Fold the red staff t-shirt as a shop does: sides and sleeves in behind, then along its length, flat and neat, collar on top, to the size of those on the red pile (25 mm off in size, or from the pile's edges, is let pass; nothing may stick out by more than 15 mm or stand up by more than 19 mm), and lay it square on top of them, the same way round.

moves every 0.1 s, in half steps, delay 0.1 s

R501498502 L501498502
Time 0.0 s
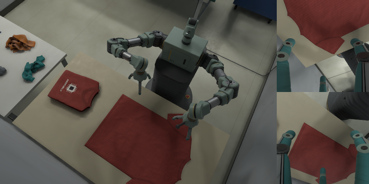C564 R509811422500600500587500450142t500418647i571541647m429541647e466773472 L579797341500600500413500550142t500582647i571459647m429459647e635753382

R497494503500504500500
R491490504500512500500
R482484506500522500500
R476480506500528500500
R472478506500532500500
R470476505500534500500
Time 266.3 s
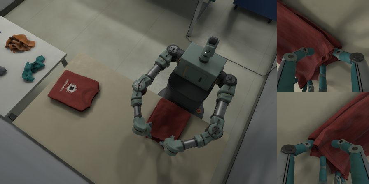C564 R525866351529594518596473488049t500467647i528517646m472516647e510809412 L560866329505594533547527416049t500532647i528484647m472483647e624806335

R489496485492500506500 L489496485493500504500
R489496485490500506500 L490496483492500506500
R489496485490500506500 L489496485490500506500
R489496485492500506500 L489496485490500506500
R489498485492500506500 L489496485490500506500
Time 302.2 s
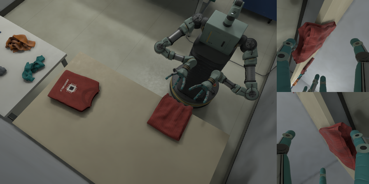C564 R580858444440525424575551457142t500418646i571541647m429541646e552834518 L621858418430525434554457427142t500582647i570459647m429459647e720840416

R502530500488500507500 L500528502488500507500
R500528500490500508500 L500528500488500507500e501514506
R500528498490500508500 L498530500488500507500
R497528495490500506500 L497530497490500506500
R497528495490498506500 L495528495490500506500
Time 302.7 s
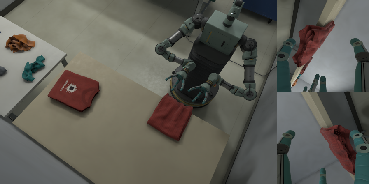C564 R580865443438515423572551453142t500418646i571541647m429541646e555839519 L621864417428515432556454431142t500582647i570459647m429459647e720845419

R496528493490500506500e509504490 L494526492490500506500
R496526493490500506500 L494526490490500506500
R494524490490500506500 L494526490490500506500
R494524492493500504500 L496526491492500506500
R494524492493500504500 L496524493493500504500
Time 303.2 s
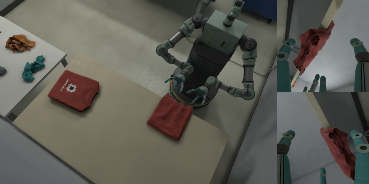C564 R578871441438507422570550449142t500418646i571541647m429541646e557841517 L619871415428506431558452435142t500582647i570459647m429459647e720848421

R494522492493500504500 L495522495493502504500
R496520493493500504500 L495520495493502504500
R495518495495500505500 L495518495
R499510498495500503500 L497510495496500501500
hold
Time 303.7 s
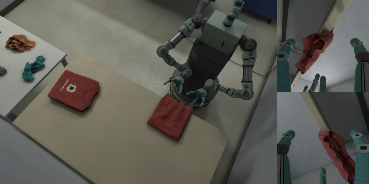C564 R577876439438500422568550446142t500418646i571541647m429541646e559844516 L618876413427501431559450437142t500582647i570459647m429459647e719851422

hold
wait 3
R500498500
R498498500
hold
hold
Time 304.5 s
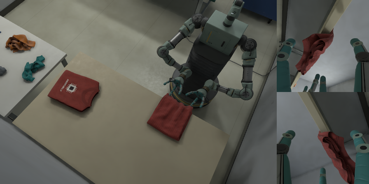C564 R577876439438500421568550446142t500418646i571541647m429541646e559844516 L618876413427500431559450437142t500582647i570459647m429459647e719851422

hold
R495496495 L496496493501498502500
R491494486502500500500 L492496484
R487494478 L485496476e486486490
R485496476 L486496474
R483498475e501478480 L483496475
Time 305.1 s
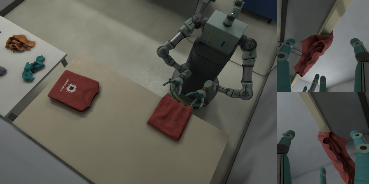C564 R575876437438500422568550446142t500418646i571541647m429541646e559843515 L617876411428500431561451437142t500582647i570459647m429459647e718851422

R483496475e501478480 L483498475
R483496475e503478480 L483496475
R485496476e502482482 L485498476
R485496476e504482483 L485496476
R485498478e504484483 L485498476
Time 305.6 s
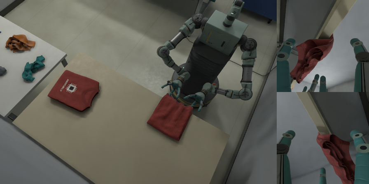C564 R571876431438500422568550446142t500418646i571541647m429541646e559838511 L613876405428500431561451437142t500582647i570459647m429459647e715848420

R483496475 L483496475
R483496477i499500500 L485496478m501500500
R486492480 L486490480
R491486486t500502501m502499501 L489484485t500499500i499501501m502501501
R495482488t500501500m501499500 L492482490i499500500m501500500
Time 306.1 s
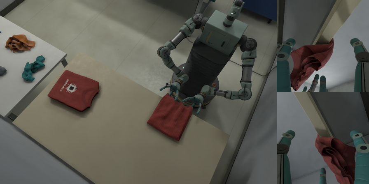C564 R568876425438500422568550446142t500418646i570541647m429541646e560835508 L610876399428500431560451437142t500582647i570459647m429459647e712846419

R494482492t500503500i498499500m502499500 L494482492t500498500i498501500m502501500
R495482495t500504501i495497502m505497502 L497482495t500496501i495503502m505503502
R498482500t500503500i498499500m502499500 L499482498t500498499i498501499m502501499
R500482502t500502501i497498501m504498501 L501482502t500498500i496502501m504502501
R501482502t500507502i491495503m510494503 L501482502t500493502i490506503m510506503
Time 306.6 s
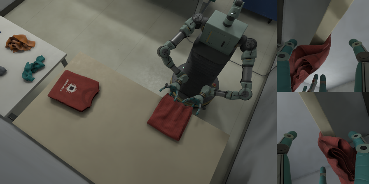C564 R567872423438500421568550447138t500423647i567539648m433538648e559832508 L608872397428500431560451437138t500578647i566462648m434462648e712843418

R501482502t500501500i501501500m499501500 L501482502t500499500i500501500m500501500
R501484502t500504500i495497501m505497501 L501484502t500495501i494504501m506503501
R501484504t500498498i504502497m497502497 L503484505t500501498i504498497m496498497
R502484507t500502499i501501498 L503484505t500498499i501499498m499499498
R504484507t500503499i501501498m499501498 L504484507t500497499i501499498m499499498
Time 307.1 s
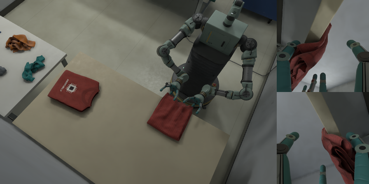C564 R567869423438500421568550447128t500427648i562536649m438536649e558831508 L608869397428500431560451437126t500573648i561465649m439465649e712842417

R504484507t500505499i498499499m502499499 L504484507t500497500i498501500m502501500
R503486505m504498500e499490496 L502484507t500491501i489506502m510506502
R503486505t500503500i497498500m504498500 L501486504t500496500i496502500m503502500e495488495
R503488503i497498500m504498500 L501488502i498501499m502501499
R501488504t500502500i497498500m504498500 L501488502t500500499i500500498m500500498
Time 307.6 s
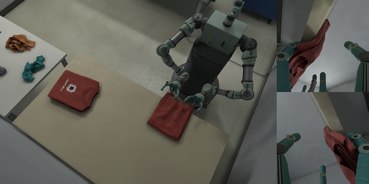C564 R567866424438500421568550447124t500431646i562536647m440535647e557830508 L609866398428500431560451437115t500566648i556467648m443467648e713841417

R501488504t500502500i497498500m504497500 L501488504t500499499i498501499m502501499
R501488504t500502500i496498500m504497500 L501488504t500497500i496502500m503502500
R501488502t500502500i496498500m504497500 L501488504t500496500i496502500m504502500
R501488502t500503500i496498500m503498500 L501488502t500496500i497502500
Rt500503500i496498500 Lt500497500
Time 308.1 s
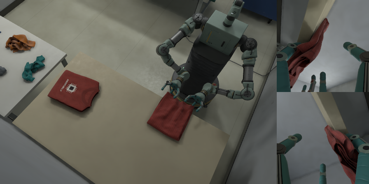C564 R567865425438500422568550447113t500434647i557533647m446531647e557829509 L609864398428500431560451437110t500564647i554468647m445468647e713840416

Rt500503500i497498500 Lt500498500i494504500m505503500
Rt500503500 Lt500492500i487508500m512507500
Rt500503500i494496500m507496500 Lt500499500i497502500m503502500
Rt500501500i499499500m501500500 Lt500501500i505498500m496498500
Rt500504500i494496500m506496500 Li508496500
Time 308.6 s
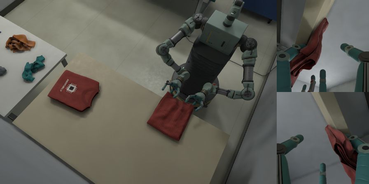C564 R568864425438500421568550447102t500439646i551529647m450529647e557828509 L609864398428500431560451437093t500558647i546473647m454473647e713839416

Rt500500501i502501500m497502500
Rt500499500
Rt500498500
hold
hold
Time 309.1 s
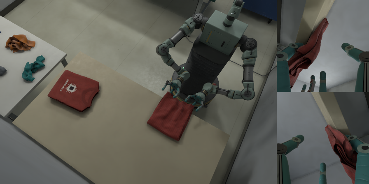C564 R568864425438500421568550447105t500439647i552530647m448530647e557828509 L609864398428500431560451437104t500560647i552470646m448470647e713839416

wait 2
R501498502t500504500i499499500m501499500 L501498502498500500500t500497500i498501500m501501500
R501500502499500498500t500505500i497498500m503498500 L501500504t500494500i496502500m504502500
Rt500511500i489494500m511494500 L501502504499500498500t500489500i489506500m511506500
R501502502t500503500i496498500m504498500 L501502502t500497500i495503500m504502500
R501502502i497498500m503498500 L501502502m503502500
R501504502t500498500i498499500m502499500 L500502502t500502500i498501500m502501500
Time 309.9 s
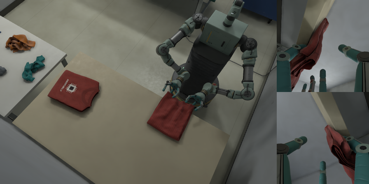C564 R568865425438500422568549446090t500446647i546526647m454526647e557829509 L609864399428500431560450438089t500553647i545474646m454474647e713840416

R501504502t500501500 L500504502t500499500i498501500m502501500
R501504502t500503500i496498500m504498500 L500504502t500497500i496502500m504502500
R501502502t500504500 L501504502t500496500
R500502502t500505500i496498500m504498500 L501504502t500495500i496502500m504502500
R500502502t500505500 L501504502t500495500m503502500
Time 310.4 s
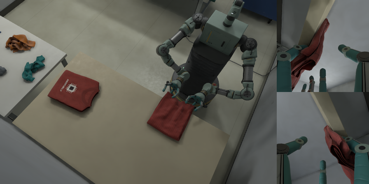C564 R568866425438500421568549446083t500449647i543525647m458525647e557830509 L609866399428500431560450438082t500551647i542475646m458475647e713840417

R500504502t500505500i496498500m504498500 L500504502t500495500i496503500m504503500
R502504500t500505500m503498500 L500502502t500499500i499501500m501501500
R501504502i495497499m505497499 L500502502t500495499i493504499m506504499
R501504502t500503500i497498500m503498500 L501502502t500497500i497502500m503502500
Rt500504499i496497499m504497499 L501504502t500496500i496502500m504502500
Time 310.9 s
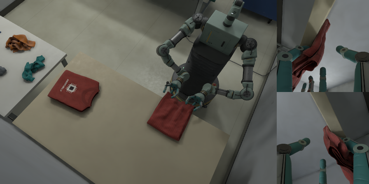C564 R568867425438500421568549446071t500456647i538522646m463521646e558831509 L609867399428500431560450438070t500544646i537479646m463479646e713841417

R500504502t500510498i489494498m511494498 L502504500t500491499i490506498m511506498
Rt500505500i496498500m504498500 L502504500t500495500i496502500m504502500
R501504502t500500501i499500501m500500501 L501502502t500499500i499500500m501500500
R501504502t500504500i495497500m504497500 L501502502t500496500i495503500m505503500
R501504502t500503500i498499500m501499500 L500502502t500497501i499501501m501501501
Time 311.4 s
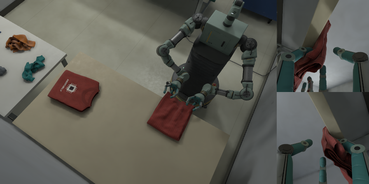C564 R568868425438500421568549446058t500462647i532519646m469518646e558831509 L609869399428500431560450438058t500538646i532481646m469482646e713842417

R500504502t500504499i496497499m504497499 L500504502t500496499i496502499m504502499
R500502502t500508498i490494497m510494497 L500504502t500491498i490506497m510506497
R500504502t500504501i497498501m503499501 L501504502t500498500i499501500m501500500
R501502502 L501504502t500497500i496502500m504502500
R501504502t500501500i498499500m502499500 L501504502t500500501i501500502m499499502
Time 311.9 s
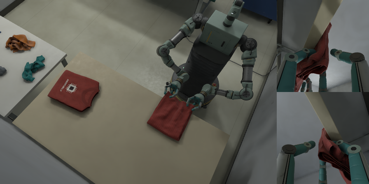C564 R568870425438500421568549446043t500470646i525514646m475514646e558832509 L609870399428500431560450438042t500531646i525485645m476486645e713843418

R502502500t500509497i489494496m511494496 L500504502i499501500m501501500
R500504500t500502499i498499499m502499499 L500502502t500494499i493504498m507505498
R501504502t500505499i494497498m505497498 L501502502t500496501i497501501m502501501
R501504502t500500502i501501503m498501503e504498493 L502502500t500496500i498501501m502501501
R501502502i500500502 L502504500t500497501i499501502
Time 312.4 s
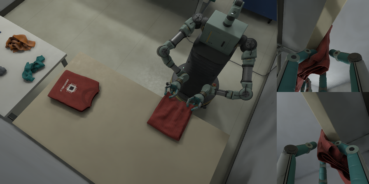C564 R568871425438500421568549446030t500475645i519511644m481511644e559833509 L609871399428500431560450438033t500526646i521487646m479488646e713844418

R500502502t500502501i499500502m500500502 Lt500495498i493504497m507504497
R500502502t500504500i498499500 L500502502t500489496i485509493m515509493
R501504502t500506498i492495497m508495497 L500502502t500484493i480512489m521512489
R501504502t500511495i485491492m515491492 L500504502i485509492m515509492
R501504502t500515493i480488489m520488489 L501504502t500491496i488506494m511506494
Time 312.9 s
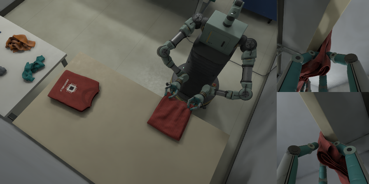C564 R568873425438500421568549446022t500480645i516509645m484509645e559833508 L609873399428500431560450438009t500514643i511495642m490495641e712844418

L501504502t500492497i488506494m512505494
R501502502m512494494 L501504502
R500504502t500508497i487494493 L501504502t500492497i487506493m512506494
R500504502m512494493 Li487507493m513506493
R500502502t500509496i487493493m513494493 Lt500491496
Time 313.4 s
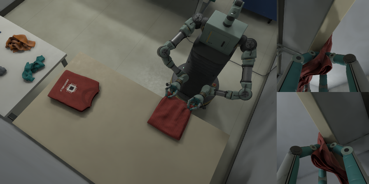C564 R568874425438500421568549446008t500486643i510505643m490504642e560834508 L609874399428500431560450438008t500513643i511494643m490496643e712845419

Ri486493493 L500500502i486507493
Rt500509496i486493492 Li486507492m514506493
Rm514494493 Lt500491496
Rt500510495m514494492 Lm514507492
Lt500490496i485508492
Ri485492492 Lt500490495i485508491m514507491
Lm515507491
Lt500489495i484508491
Ri485492491m515493492
hold
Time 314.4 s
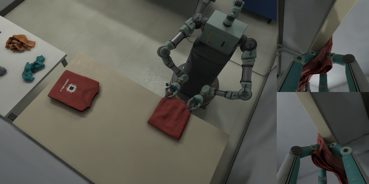C564 R568874425438500421568549446007t500487644i510505644m490504644e560834508 L609874399428500431560450438007t500512644i511494644m490496644e712845419

Rt500511495
Li484509490
Lt500489494
Rm515493491
Ri484492491
L501496502
R501490502502500500500 L502488500e498486493
R501480502504500499500t500511494i484491490m516494491 L502478500504502499500
R500470502507500498500 L500470500507502498500
R500466502507500496500 L502466500507500496500
R498462500507502496500 L502464500507500496500
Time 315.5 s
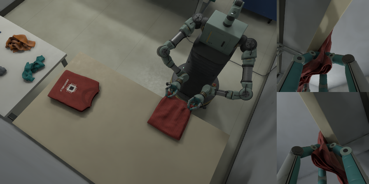C564 R568872425438503421569550448007t500487644i510505644m490503644e559832508 L609872399427502431559451436007t500512644i511494644m490496644e713842417

R498464501507502496500 L502462500508500494500
R498462500510500494500e489460495 L500462500510500494500
R500462502510500494500e489458495 L500462500510500494500
R498460500510500492500 L499460498510500494500
R498462500512500493500 L499462498510500492500
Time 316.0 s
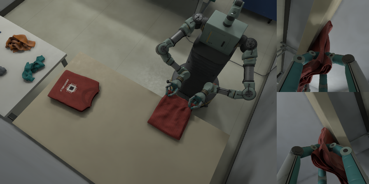C564 R567865424438510422571551451007t500487644i510505644m490503644e556825509 L609865398428510431557453433007t500512644i511494644m490496644e714837415

R497460497512500493500 L499460498512500493500
R497460495512500493500 L497460497514500491500
R497460495513500491500 L495460495514500491500
R496460493514500491500 L494458492514500491500e494448484
R494458490514500491500 L494460490514500491500
